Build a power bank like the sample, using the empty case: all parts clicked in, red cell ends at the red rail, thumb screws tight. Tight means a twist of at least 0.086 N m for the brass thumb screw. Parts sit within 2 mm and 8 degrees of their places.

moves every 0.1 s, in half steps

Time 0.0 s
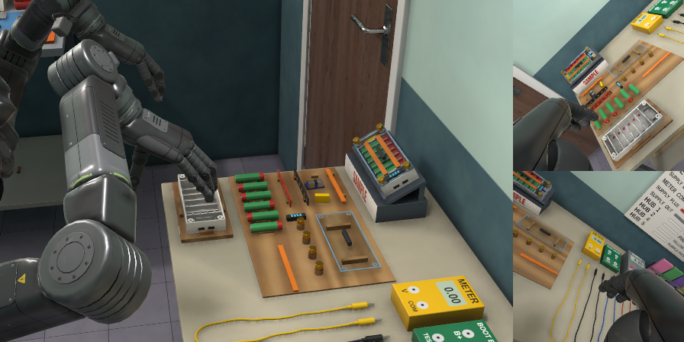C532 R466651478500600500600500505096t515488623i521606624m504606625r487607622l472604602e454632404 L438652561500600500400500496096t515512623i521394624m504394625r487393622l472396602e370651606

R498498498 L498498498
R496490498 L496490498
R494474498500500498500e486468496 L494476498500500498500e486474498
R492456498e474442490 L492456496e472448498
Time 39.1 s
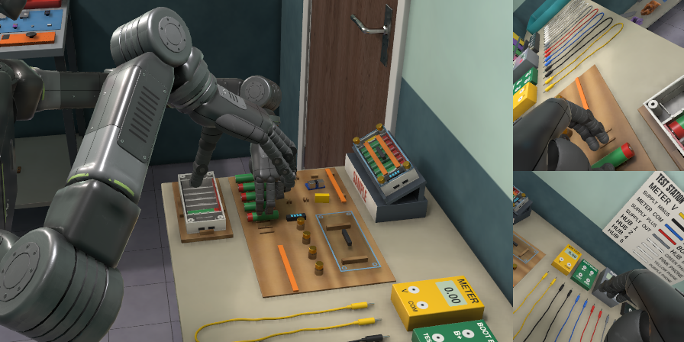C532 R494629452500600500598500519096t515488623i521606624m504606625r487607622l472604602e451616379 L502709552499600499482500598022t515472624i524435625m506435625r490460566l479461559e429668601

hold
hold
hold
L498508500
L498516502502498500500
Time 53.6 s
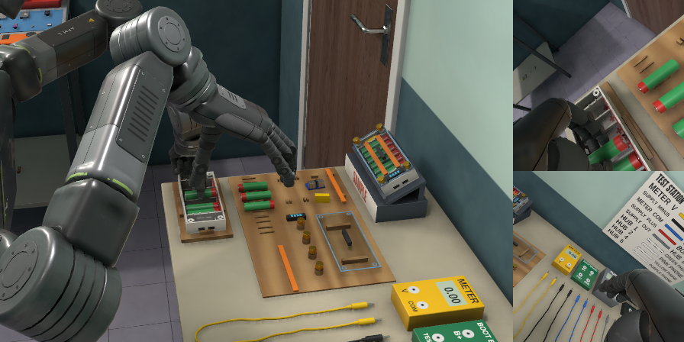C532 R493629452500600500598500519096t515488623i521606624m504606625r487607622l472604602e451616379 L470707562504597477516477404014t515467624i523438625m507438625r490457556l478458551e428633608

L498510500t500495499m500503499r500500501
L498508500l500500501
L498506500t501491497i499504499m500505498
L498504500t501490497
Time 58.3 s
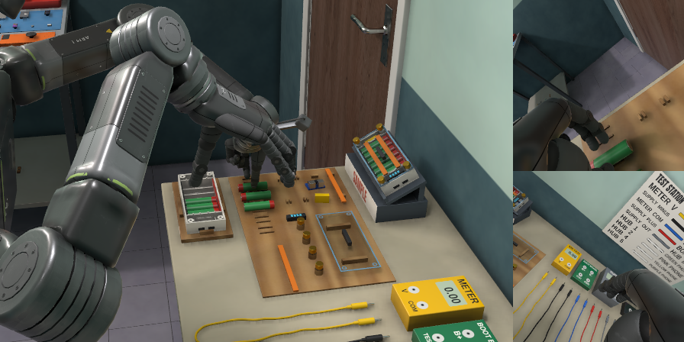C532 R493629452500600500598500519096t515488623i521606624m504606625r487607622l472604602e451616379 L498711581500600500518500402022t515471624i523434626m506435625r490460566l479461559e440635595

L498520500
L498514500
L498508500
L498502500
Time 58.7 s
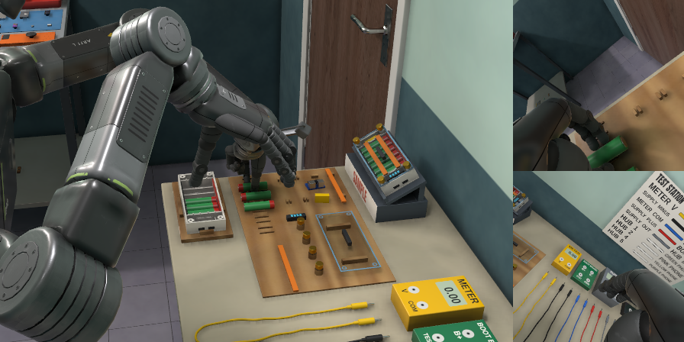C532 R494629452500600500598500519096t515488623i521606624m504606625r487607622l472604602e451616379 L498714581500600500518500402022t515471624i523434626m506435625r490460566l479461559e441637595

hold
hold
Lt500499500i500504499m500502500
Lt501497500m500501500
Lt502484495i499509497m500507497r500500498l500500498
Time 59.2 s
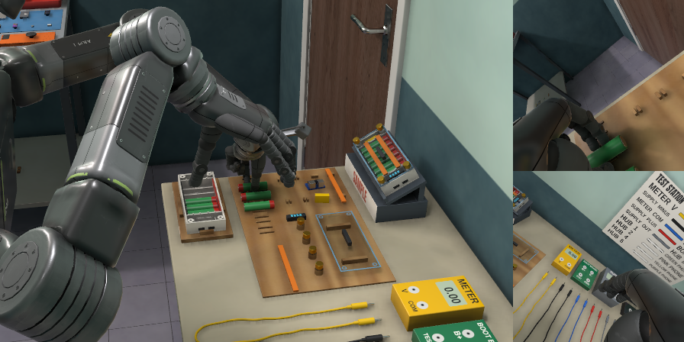C532 R493629452500600500598500519096t515488623i521606624m504606625r487607622l472604602e451616379 L498715581500600500518500402019t515470624i524437625m506436625r490460566l479461559e441637595

Lt500498500i500501500m500502500r501500500l500500501
Lt501490497i499506498m500505498r500500499l500500499
Lt503476491i498513496m499511496r500500497l500499498
Lt504468485i498517494m499515493l501500497
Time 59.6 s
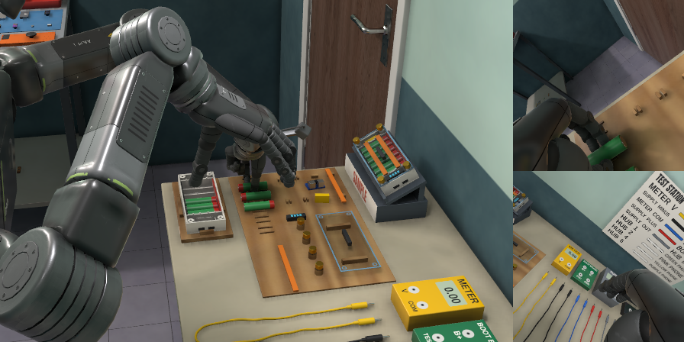C532 R493629452500600500598500519096t515488623i521606624m504606625r487607622l472604602e451616379 L498715581500600500518500402013t515467623i523439625m506438624r490460564l479461558e441637595

Lt503471487i498515494m499513494r500500497l501499497
Lt503473488r500500497
L498496500t502477491i498512496m499511496l500500498
L498490500t502481493i498510497m500509497r500500497l500500498
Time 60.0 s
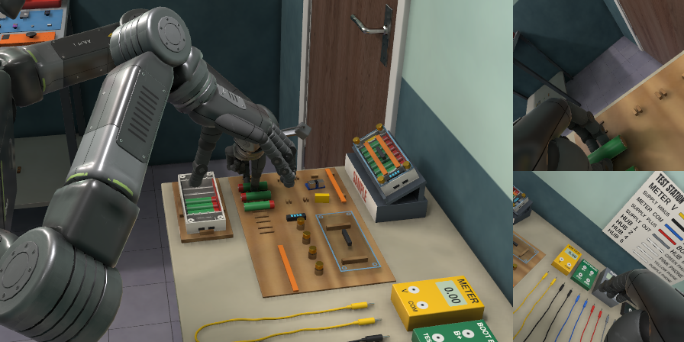C532 R493629452500600500598500519096t515488623i521606624m504606625r487607622l472604602e451616379 L498714581500600500518500402012t515466623i524439625m506439624r490460560l479460555e441637595

L498468500500504500500t501485495i499508498m500507498l500500498
L496446500502510500500t501489497i499507498m500506498r500499497l500499498e490464508
L488436496504534500500t500493498i500505498m500504498l500499498
L478444490506560500500t500495499i500503499m500502499
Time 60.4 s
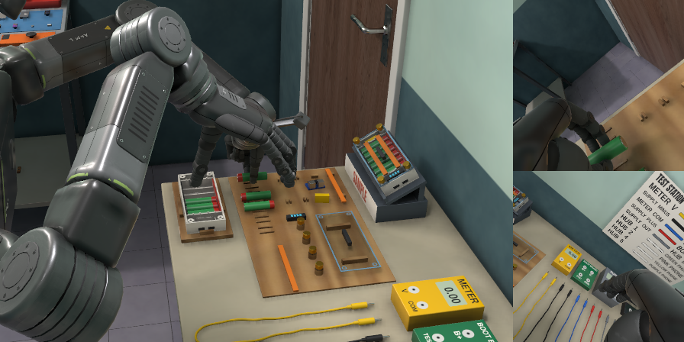C532 R494629452500600500598500519096t515488623i521606624m504606625r487607622l472604602e451616379 L497708581500600501514501401014t515467624i524439625m506438625r490459557l479459552e439631597

L472464488506576500500t500496499r499498499l500499499
L470484488506580500500t501494498e449472543
L472496488506582498500t501492498m500503499
L472498488506582496500i499504499
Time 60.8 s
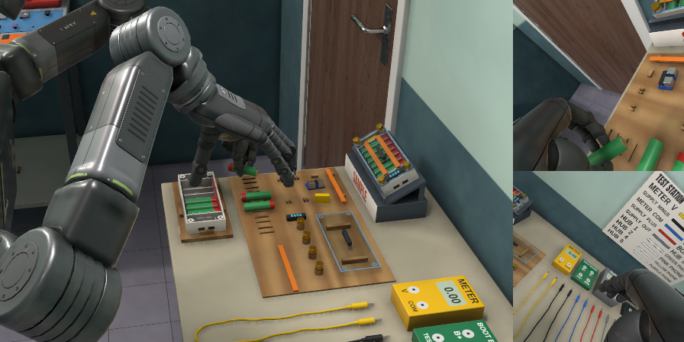C532 R493629452500600500598500519096t515488623i521606624m504606625r487607622l472604602e451616379 L492702578502600505458505409015t515468624i524439625m506438625r490458556l478458551e429625605

L472498488504580496500t501489497i499505498m500505498
L470498488504582496500t501490497
L472498490504580494500i499506499e411526557
L472498490502580494500t501489497
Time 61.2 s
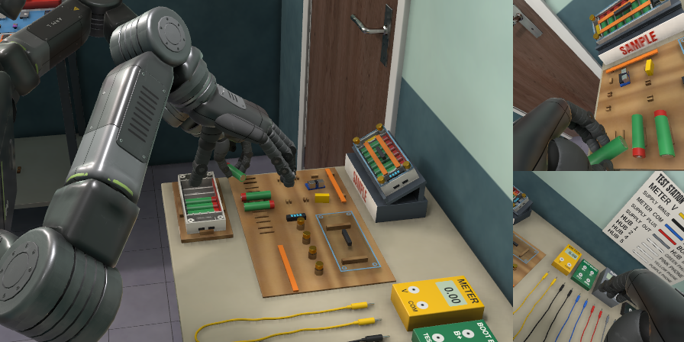C532 R493629452500600500598500519096t515488623i521606624m504606625r487607622l472604602e451616379 L488702576507600506421509440014t515467624i524439625m507438625r490457556l478458551e414627616

L470500490502582494500e397540549
L472496490500582492500t501490497
L470498490500582492500t501493498i499504498m499504499
L472498492498580494500t501495499i499503499m499503500e416526521
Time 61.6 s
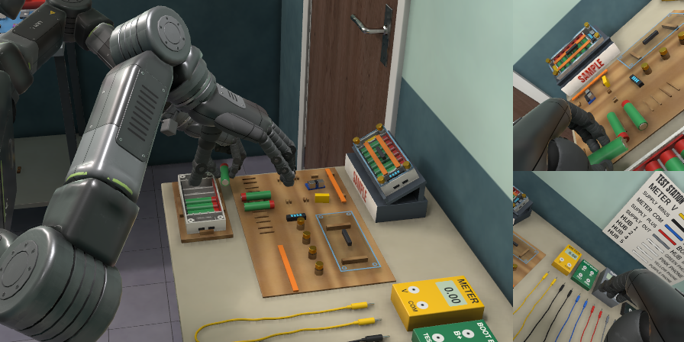C532 R493629452500600500598500519096t515488623i521606624m504606625r487607622l472604602e451616379 L482702573514599501401514497014t515467624i524439625m506438625r490457556l478458551e395633624

L476500492498572494500t501496499i500502499m500502499r500500501l500501501e438518513
L482498496496560494500r500500502l501501502e460500507
L484498494496554496500t500497499m500501499r500501502e476494504
L486496496498550496500t500496499r500501502l501501502
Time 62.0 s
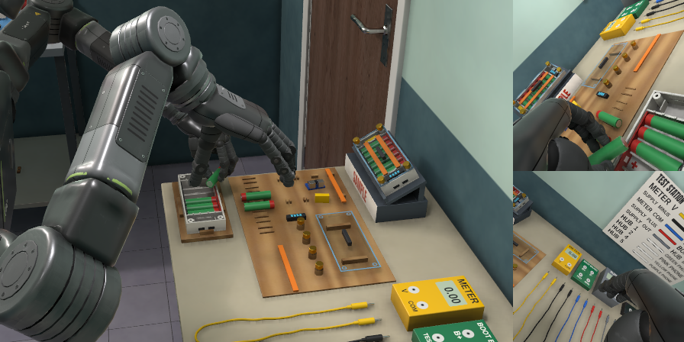C532 R493629452500600500598500519096t515488623i521606624m504606625r487607622l472604602e451616379 L478702572516599493410517539015t515468624i524439625m506438625r490458558l479459553e386635626

L486498496498548496500t500493498i499503499m500503499l500500501
L486498496498546496500t501490497i499504499m500504499r500499499l500500499e494516500
L484500494496548496500t501490497i499505499r500499498l500499498e500528500
L482498492496556496500r500499498e506532500
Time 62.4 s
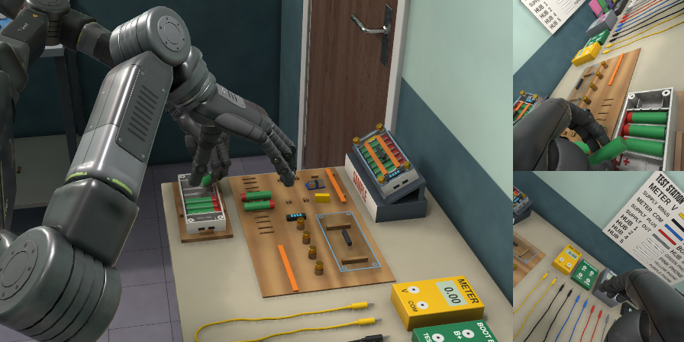C532 R493629452500600500598500519096t515488623i521606624m504606625r487607622l472604602e451616379 L475702571515598487427520565014t515467624i523439625m506438625r490458558l478459552e385637626

L480496490496566496500r500499498l500499499e520526498
L478498488494574496500t501492498e540520495
L478500488494576496500t501493499i500504499
L482510490494562498500t501494499m500503499
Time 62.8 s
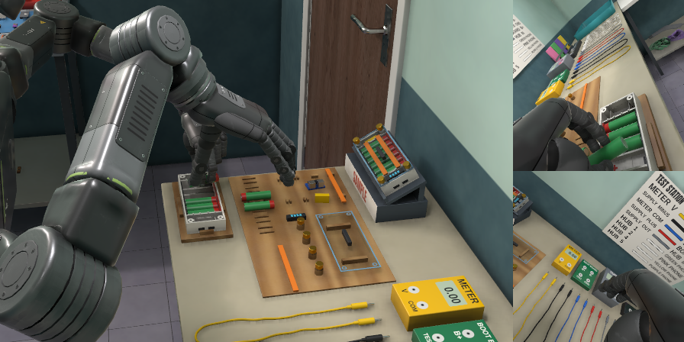C532 R493629452500600500598500519096t515488623i521606624m504606625r487607622l472604602e451616379 L471702569509597478464524590014t515468624i524439625m506438625r490457556l478458551e390641625

L488518492496542500500t501495499i500503499m500502499
L494516496498522500500t500497499i499502499m500501499r500501501l501501501
L496506498t500498499r500501503l501501502
L498498500500502500500i500501500m500501500r500501503l501501503
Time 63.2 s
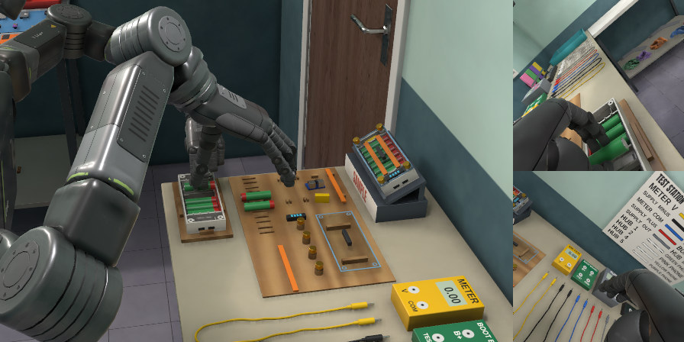C532 R494629452500600500598500519096t515488623i521606624m504606625r487607622l472604602e451616379 L470705568505597474482526595015t515468624i524439625m507438625r490458557l478459552e396643624

Lt501496499r500501503
L498498498t501492498i500503499m499503499
Lr500500499l500500499
Lt500495499
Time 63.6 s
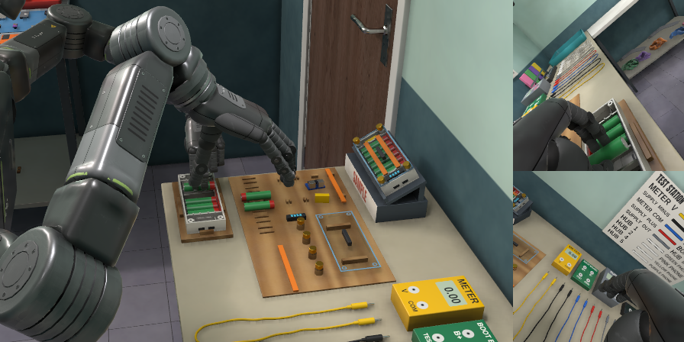C532 R493629452500600500598500519096t515488623i521606624m504606625r487607622l472604602e451616379 L469705568504597474483526595014t515468624i524439625m506438625r490459560l479460554e396643624

L498502500496498500500
L498506498494498500500t501494499i499504499
L498510498494498500500i499503499
L500508498
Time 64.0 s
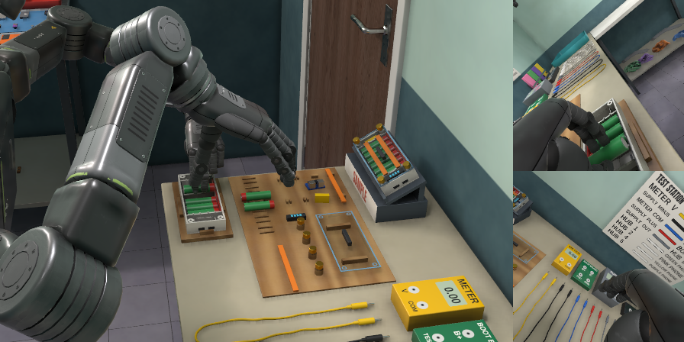C532 R493629452500600500598500519096t515488623i521606624m504606625r487607622l472604602e451616379 L469707567504596471481529594014t515468624i524439625m506438625r490458559l478460553e396644624

L500508498t500496499m500502500
L500508500t500497499i500502500m501501500r500500501l500500501
L498508500t500498500r500500502l500500502
L498506500t500498500
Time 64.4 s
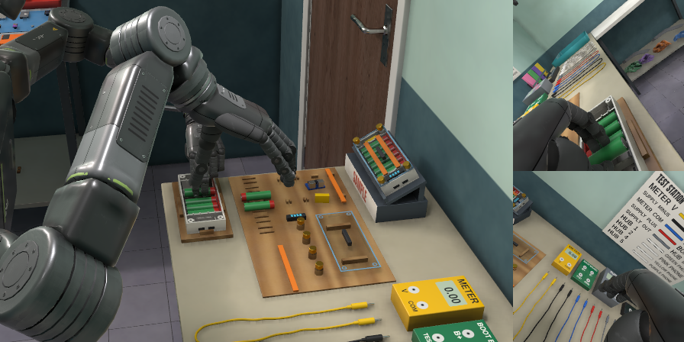C532 R493629452500600500598500519096t515488623i521606624m504606625r487607622l472604602e451616379 L470709567504596471481529594015t515469624i524439626m507438625r490459560l478460554e396645624

Lt500499499i500501499r500501502l501501502
L498500498r500501502l501501502
Li500501500r500501502
Lt501497499r500500502l500500501
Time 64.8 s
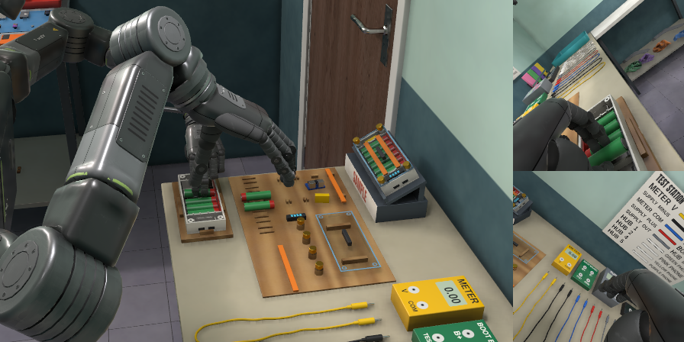C532 R493629452500600500598500519096t515488623i521606624m504606625r487607622l472604602e451616379 L469709567505596471481529594016t515469624i524439625m507438625r490460563l479461557e396645624

Lt501492499i499502500m499503499r499500500
Lt501495499i500501499m500502499r500500499
Lt500501500i500500499m501500500r500500499
Lt500502500i500499500m500499500
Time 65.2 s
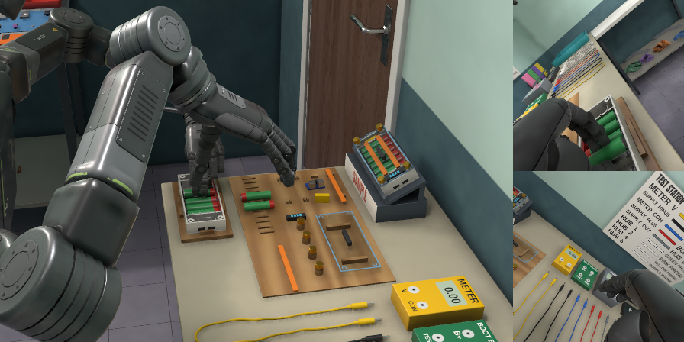C532 R493629452500600500598500519096t515488623i521606624m504606625r487607622l472604602e451616379 L469709567505596471481529594015t515469624i524439625m507438625r490460563l479461557e396645624

Lt500503500i500498500m500498500
Lm500498500
Lt500502500m500498500
L500494496504500500500i500498501
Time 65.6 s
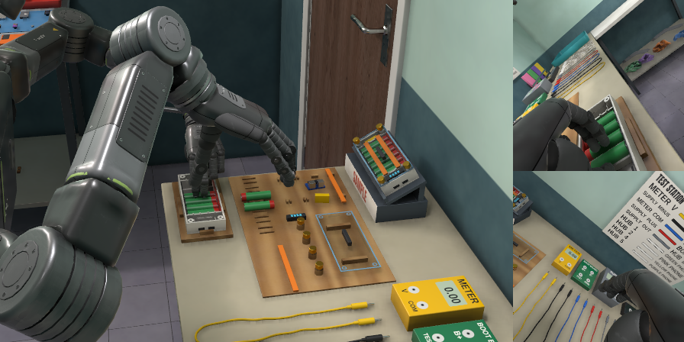C532 R493629452500600500598500519096t515488623i521606624m504606625r487607622l472604602e451616379 L469709567504596471481529594019t515472624i524438625m507437625r490460563l479461557e396645624

L500486492510500500500i500498501
L502480484518500500500t500499500i500497501
L502480476526500502500i500498500m500498500r500500501e516470496
L502486474526500504500r500500502l500500501e526470492
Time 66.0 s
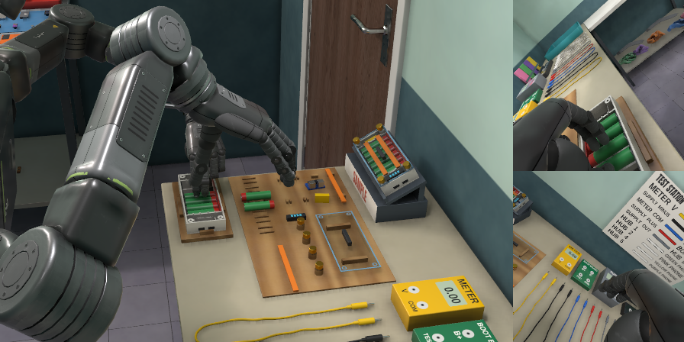C532 R493629452500600500598500519096t515488623i521606624m504606625r487607622l472604602e451616379 L470707566504598479481521596021t515472624i524436626m507436625r490460563l479461557e398642624

L502494478m500499500l500500502
L502502486t500501500r500500502
L500506494
L500506498r500500501
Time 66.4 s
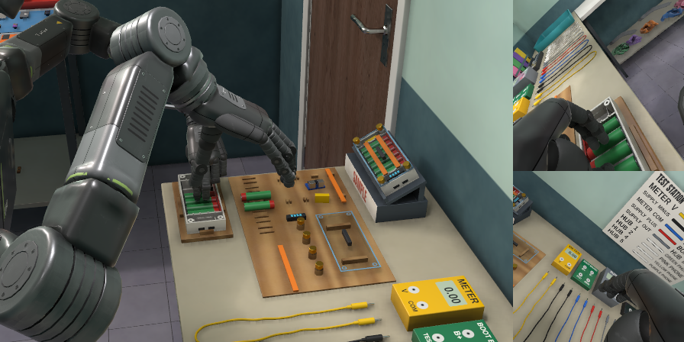C532 R493629452500600500598500519096t515488623i521606624m504606625r487607622l472604602e451616379 L470707563502599488481512597022t515471624i524435625m507434625r490460565l478461559e401640623

L498506500
hold
Lt500501501
L498506498500500500500
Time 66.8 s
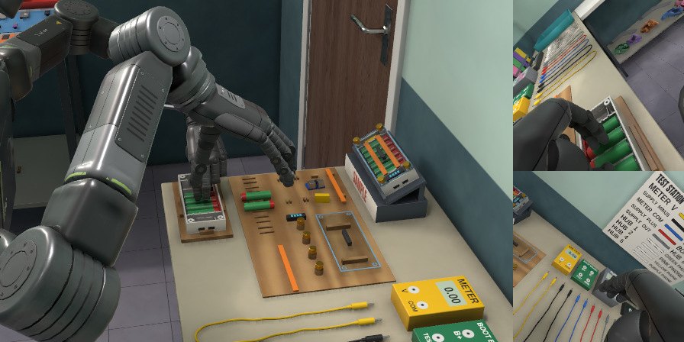C532 R493629452500600500598500519096t515488623i521606624m504606625r487607622l472604602e451616379 L470707563503599488481512597021t515471624i524435625m507434625r490460566l478461559e401640623

hold
hold
L512488498502500500500
L534474498504500502500
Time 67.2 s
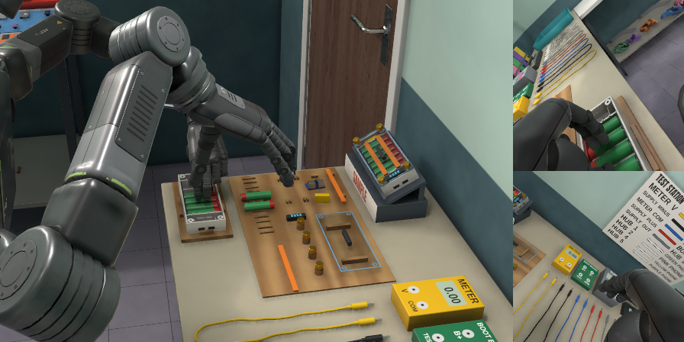C532 R493629452500600500598500519096t515488623i521606624m504606625r487607622l472604602e451616379 L471707563502599489481511598022t515472625i524435625m507434625r490460566l478461559e401640622

L572468497506500502500t499501500
L600480495510502502500e593482459
L618496494514502502500e611488444
L618508496514502502500t500499500e607498436
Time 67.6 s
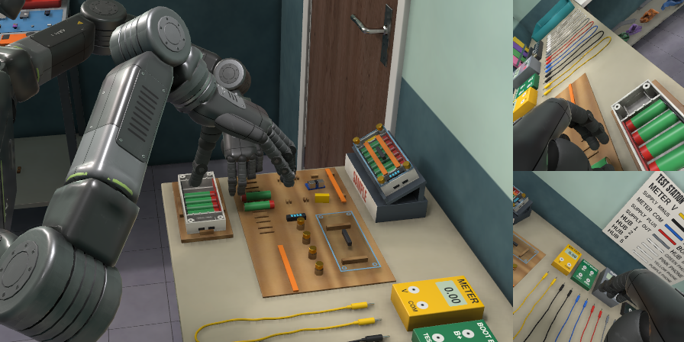C532 R494629452500600500598500519096t515488623i521606624m504606625r487607622l472604602e451616379 L491704562500600497482503598023t515472625i524435625m507434625r490460566l478461559e417637615

L586526497510500500500e581512447
L548536499506500500500
L516530500
hold
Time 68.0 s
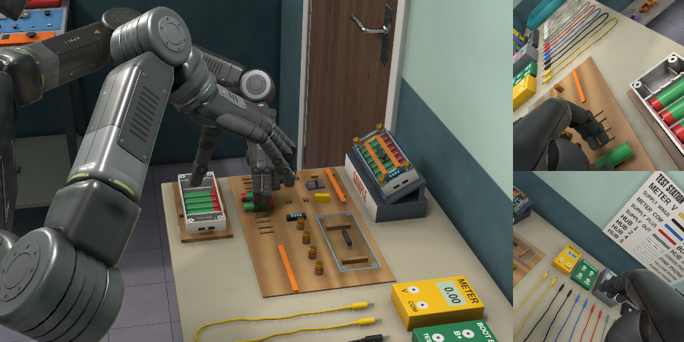C532 R494629452500600500598500519096t515488623i521606624m504606625r487607622l472604602e451616379 L501709562499600500482500598022t515471625i524435625m507434625r490460566l478461559e429640607

hold
hold
hold
L498510502
